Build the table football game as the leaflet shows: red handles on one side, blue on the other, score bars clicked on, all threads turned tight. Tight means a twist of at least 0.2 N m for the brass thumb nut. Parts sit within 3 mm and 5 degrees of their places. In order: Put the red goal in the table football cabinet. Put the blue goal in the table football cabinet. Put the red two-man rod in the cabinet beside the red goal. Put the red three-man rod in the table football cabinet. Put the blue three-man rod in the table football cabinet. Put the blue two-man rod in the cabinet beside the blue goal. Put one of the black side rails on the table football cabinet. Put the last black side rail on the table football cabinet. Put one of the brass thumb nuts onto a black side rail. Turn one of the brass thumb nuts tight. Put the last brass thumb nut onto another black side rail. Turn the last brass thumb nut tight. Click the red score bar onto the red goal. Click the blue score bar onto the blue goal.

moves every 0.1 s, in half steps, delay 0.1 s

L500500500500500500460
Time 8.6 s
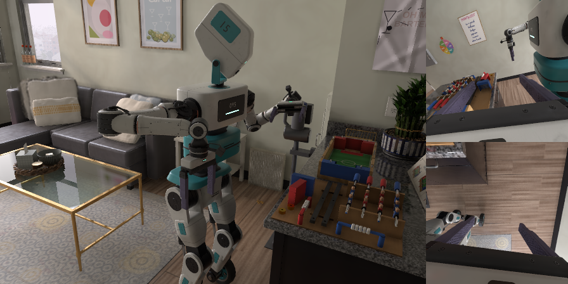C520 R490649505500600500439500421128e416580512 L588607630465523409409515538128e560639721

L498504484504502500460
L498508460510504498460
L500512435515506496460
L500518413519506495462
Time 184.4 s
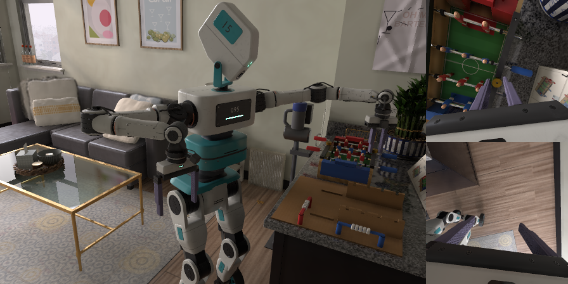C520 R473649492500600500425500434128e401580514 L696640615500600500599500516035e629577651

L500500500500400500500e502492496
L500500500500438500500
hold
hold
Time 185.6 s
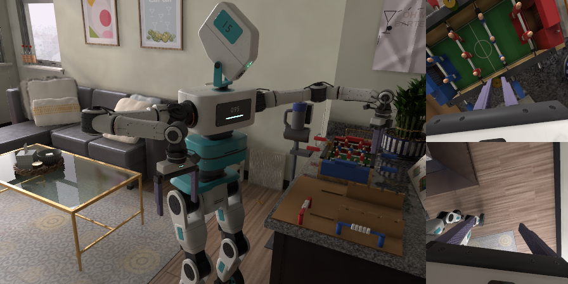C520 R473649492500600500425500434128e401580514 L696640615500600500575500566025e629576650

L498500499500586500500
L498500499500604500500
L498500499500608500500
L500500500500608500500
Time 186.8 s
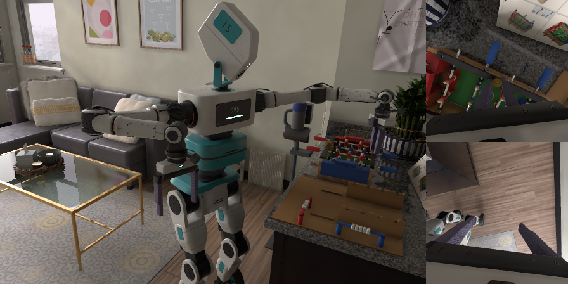C520 R473649492500600500425500434128e401580514 L695640616500600500491500400025e629578651

L503500497500606500500
L502500496500606500500
L502500496500608500500
L502500496500608500500
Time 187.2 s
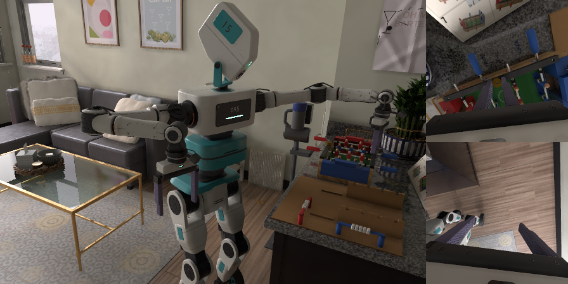C520 R473649492500600500425500434128e401580514 L696640616500600500428500430025e629578650

L502500494500606500500
L501500494500606500500
L501500494500608500500
L501500494499608502500
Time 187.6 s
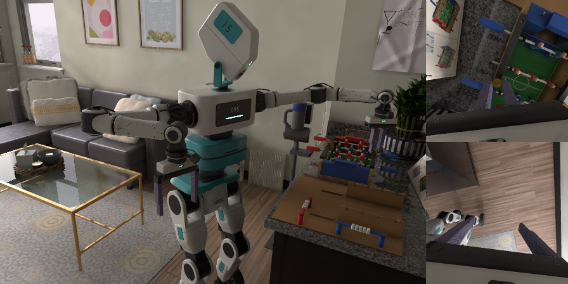C520 R473649492500600500425500434128e401580514 L696640616500600501401500516025e630579651

L501500494499608502500
L498500495499608502500
L498500495499606502500e498494499
L498500495499606502500
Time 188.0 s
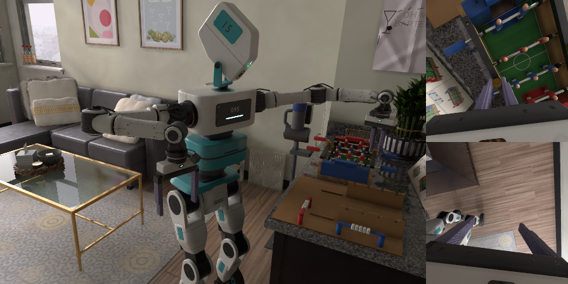C520 R473649492500600500425500434128e401580514 L696640616501600500444500583025e630578651

L498500495499608502500
L497500497499608502500
L497500497499598502500
L497500497499560502500
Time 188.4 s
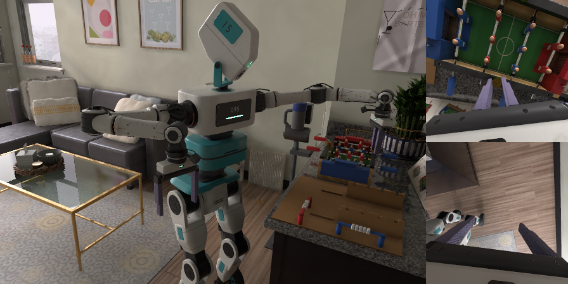C520 R473649492500600500425500434128e401580514 L696640616501600500521500598025e630579651

L497500497500522500500
hold
hold
L496500498501498503510
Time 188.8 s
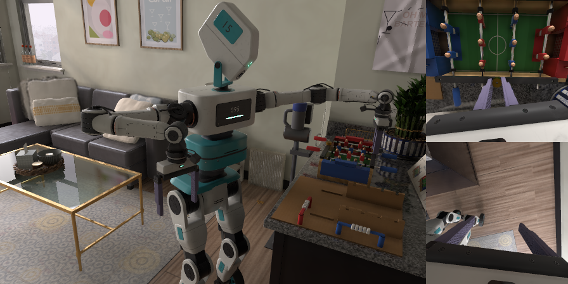C520 R473649492500600500425500434128e401580514 L696640616501600500530500595025e630579651

hold
hold
L498500499500500500500
L500502500500492500500
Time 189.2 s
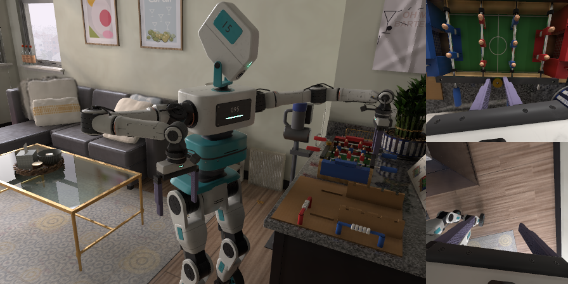C520 R473649492500600500425500434128e401580514 L696640615500600500530500595035e630579650

L500502500500456500500
L500500500500420500500
L500500500500404500500
L500500500500402500500
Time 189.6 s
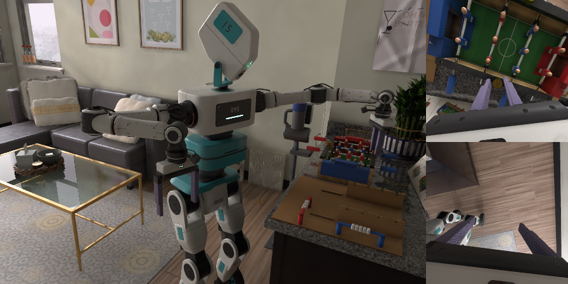C520 R473649492500600500425500434128e401580514 L696641615500600500479500598035e630579650

L500500500500402500500
L500500500500402500500e497492501
L500500500500402500500
L500498500500402500500
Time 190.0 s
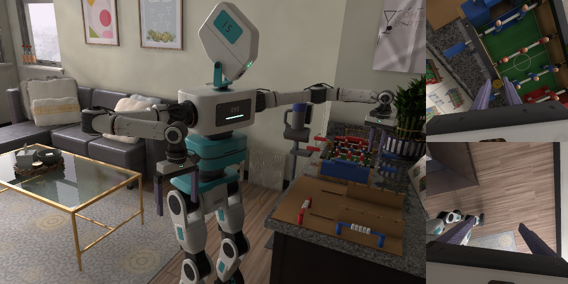C520 R473649492500600500425500434128e401580514 L696641615500600500418500557035e630578650

L500500500500400500500
L500500500500400500500
L500500500500402500500
L500500500500402500500
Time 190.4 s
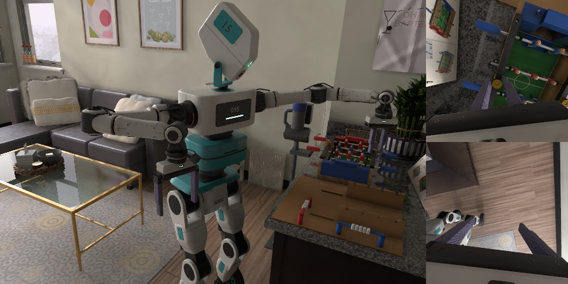C520 R473649492500600500425500434128e401580514 L696640615500600500401500484035e630578650

L500500500501402498500
L500500500501402498500
L500500500500402500500
L500500500500402500500
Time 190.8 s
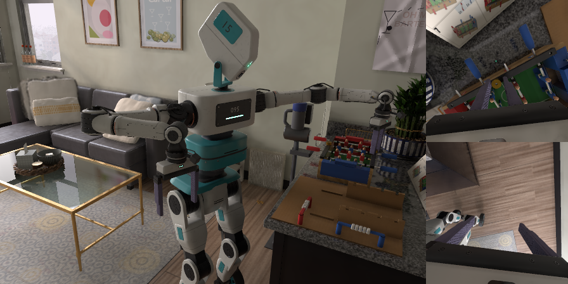C520 R473649492500600500425500434128e401580514 L696640615500600500440500420035e630578650

L500500500500402500500
L499500502500402500500e500492500
L499500502500402500500
L501498498500402500500
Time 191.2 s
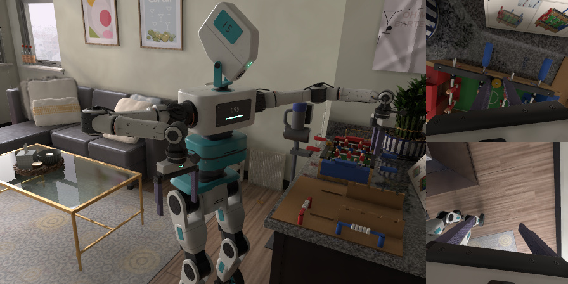C520 R473649492500600500425500434128e401580514 L696640616500600500502500400035e630578650

L501500498500400500500
L500502500500408500500
L499500502501444498500
L500500500
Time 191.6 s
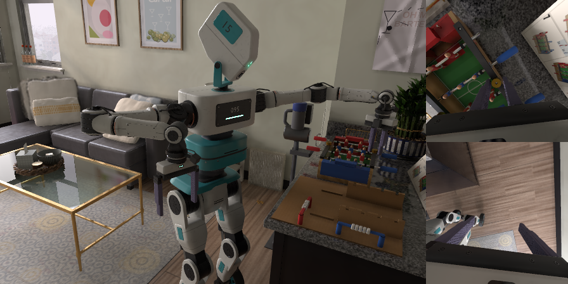C520 R473649492500600500425500434128e401580514 L696641615500600500567500426035e629577651

L500500500500498500500
L500500500500500500465
hold
hold
hold
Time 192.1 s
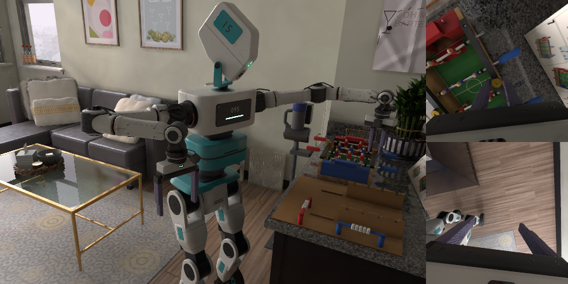C520 R473649492500600500425500434128e401580514 L696640615500600500568500427035e629577651

hold
hold
L501500498500508500500
L501500498500546500500
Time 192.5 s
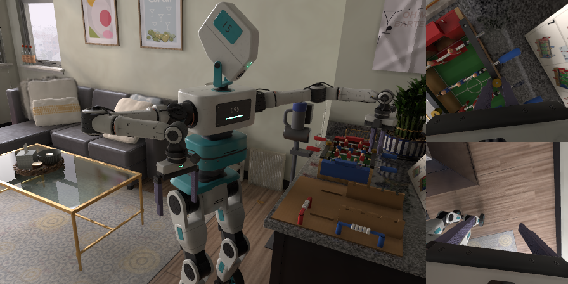C520 R473649492500600500425500434128e401580514 L696640616500600500567500426025e629577651

L501500498500586500500
L501500498500604500500
L501500498500608500500
L501500498500608500500
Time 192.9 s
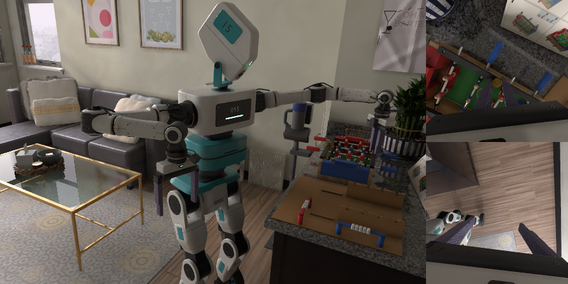C520 R473649492500600500425500434128e401580514 L696640616500600500510500400025e629578651

L502500496500608500500
L502500496502608501500
L502500496502608501500e499494493
L502500496500608500500
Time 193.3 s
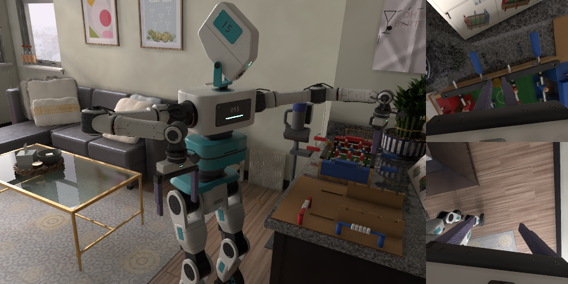C520 R473649492500600500425500434128e401580514 L696641616500600500427500432025e629578651

L502500496500608500500
L500500496500608500500
L500500496500608500500
L500500496500608500500
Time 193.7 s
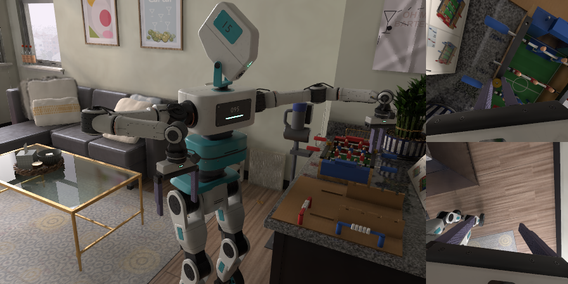C520 R473649492500600500425500434128e401580514 L696641616500600500400500508025e629578651

L500500496499608502500
L500500496499608502500
L498500495500608500500
L498500495500608500500
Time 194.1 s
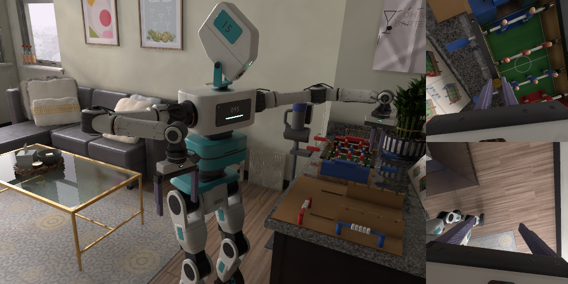C520 R473649492500600500425500434128e401580514 L696641616501600500437500578025e630579651

L498500495499610502500
L497500497499610502500e499492497
L499500497500604500500
L501500498500564500500
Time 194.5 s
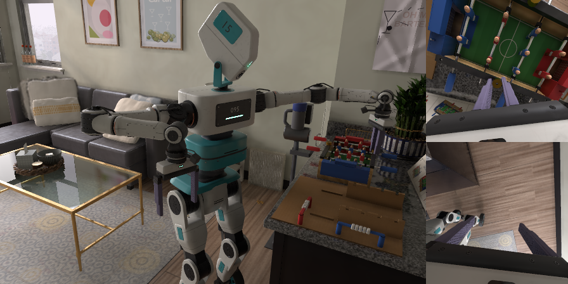C520 R473649492500600500425500434128e401580514 L696641616500600500512500599026e629578651

L502500496500522500500
L499500497
hold
L499500497
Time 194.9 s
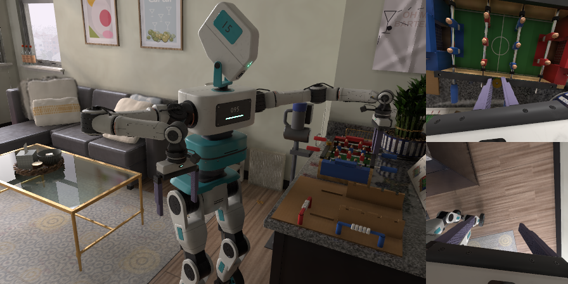C520 R473649492500600500425500434128e401580514 L696641616500600500521500598026e629578651

L499500497500502500513
hold
hold
L500500500500502500500
L500496500
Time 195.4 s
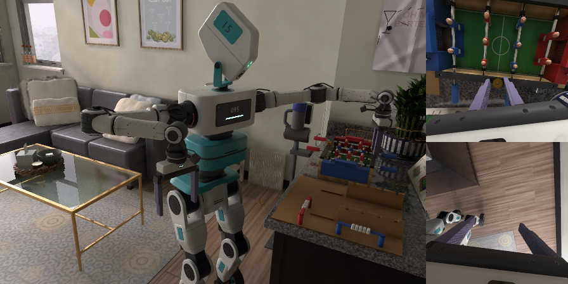C520 R473649492500600500425500434128e401580514 L696641615500600500522500598039e629578651

L498472499
L492450494499498502506
L463458469502488505500
L434478441502476510500
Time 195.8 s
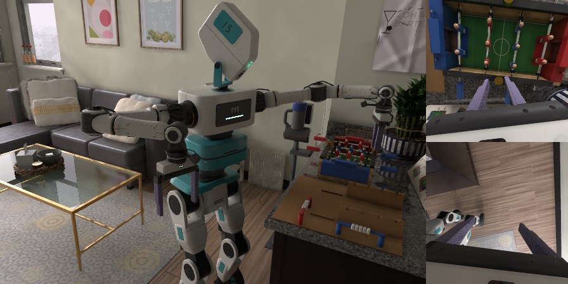C520 R473649492500600500425500434128e401580514 L694633614499600499520501598045e629576650

L422490428501472509500
L420496427501472507500
L419500426499472506500
L419500424499470506500
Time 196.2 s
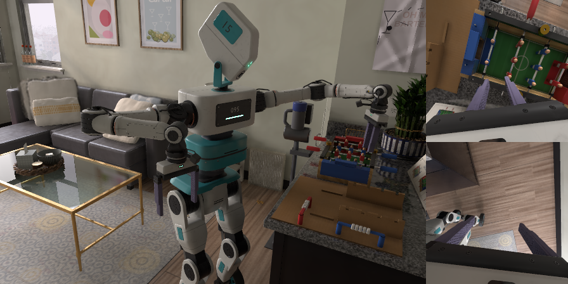C520 R473649492500600500425500434128e401580514 L677631598494600500500500600045e629575651

L419500424499470508500
L417500423498472510500
L417502423496472515500e501496477
L417502423492472518500e501496478
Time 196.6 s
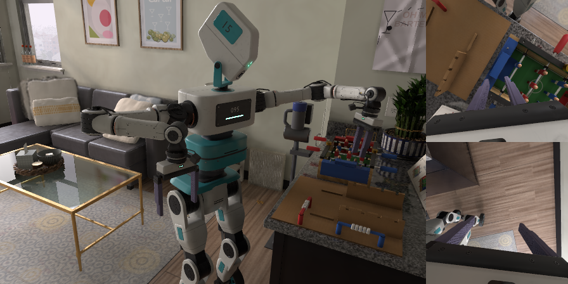C520 R473649492500600500425500434128e401580514 L659631581488599498477500597045e629575648

L419502426491474520500e501502477
L420500427490474524500e502510481
L424498428486476527500e503510484
L431500433486476527500
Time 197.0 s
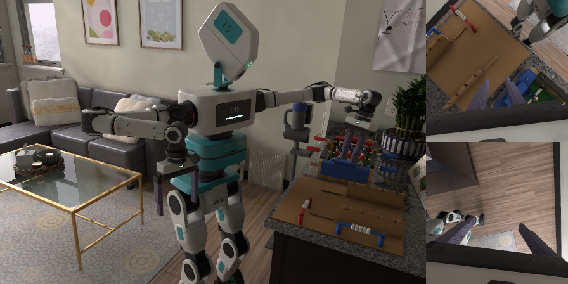C520 R473649492500600500425500434128e401580514 L641631564474596487458500591045e630575642

L433500437484478528500
L435500438482480527500
L435500438483478525500
L434500435481476524500
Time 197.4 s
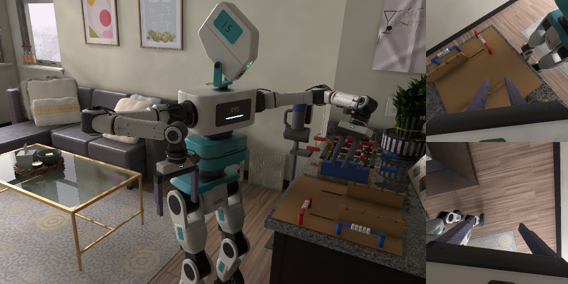C520 R473649492500600500425500434128e401580514 L624631548458585469441500581045e630580641

L432500430480476522500e501516507
L430500424481474520500e501514503
L425502420481474518500e501514498
L423504419482472516500
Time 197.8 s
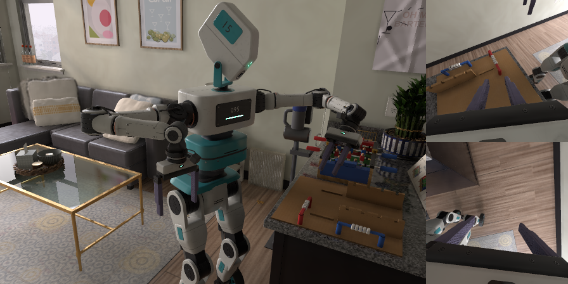C520 R473649492500600500425500434128e401580514 L608632532453573449427500568045e631583640

L425504420481472514500
L429508422482472512500
L440528433485476511500
L453548447486482507500
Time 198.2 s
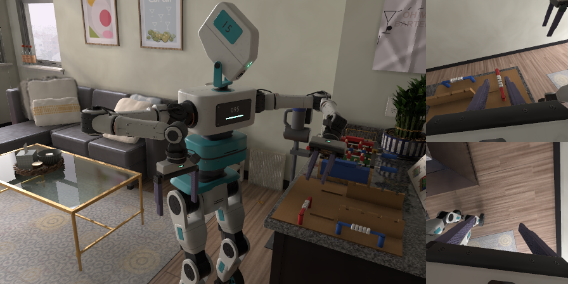C520 R473649492500600500425500434128e401580514 L594633517458562434415499553045e631584636

L471554470490490502500
L489548489496496500500
L501534498
L502520501e500500496
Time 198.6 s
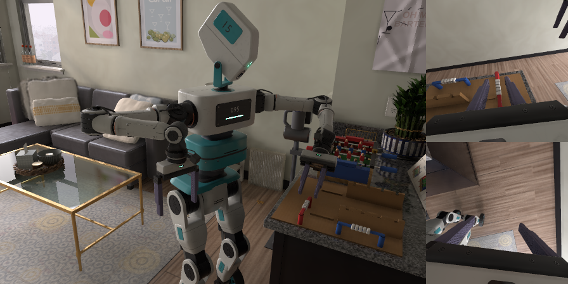C520 R473649492500600500425500434128e401580514 L588644511461558428412500547045e630589631

Le500492496
hold
L500502500
hold
hold
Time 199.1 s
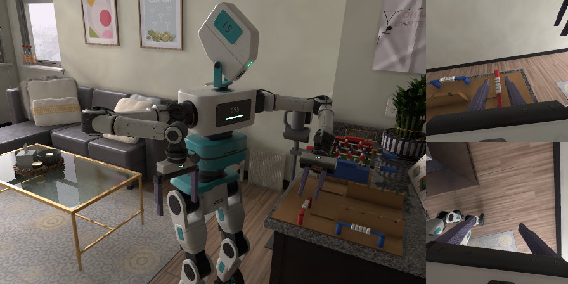C520 R473649492500600500425500434128e401580514 L588646511461558428412500547045e630588631

hold
hold
L501500503
hold
L500500500
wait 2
L495522491
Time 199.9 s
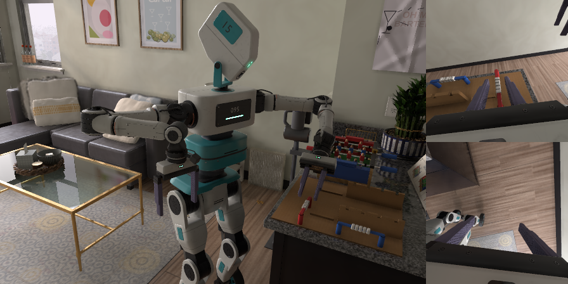C520 R473649492500600500425500434128e401580514 L589646511461558428412500547045e630588631

L491542481500498500500
L491544481
L493532486
L496518494
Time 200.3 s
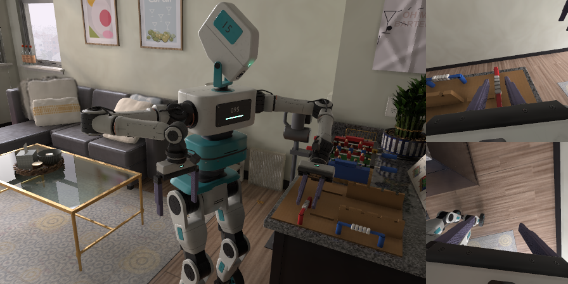C520 R473649492500600500425500434128e401580514 L587654507462558428412500547045e629592626

L498506499
hold
L502500501500500500460
L500500500500500500460
L500500500500500500460
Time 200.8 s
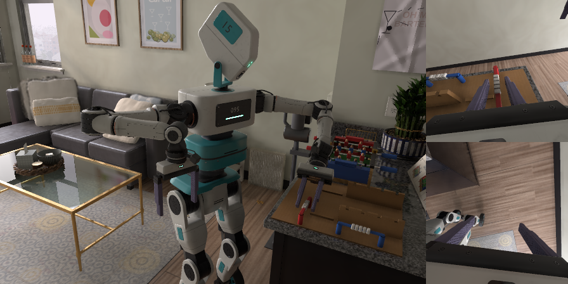C520 R473649492500600500425500434128e401580514 L586655507462558428412500547045e629593625

L500500500500500500464
hold
hold
L500496500
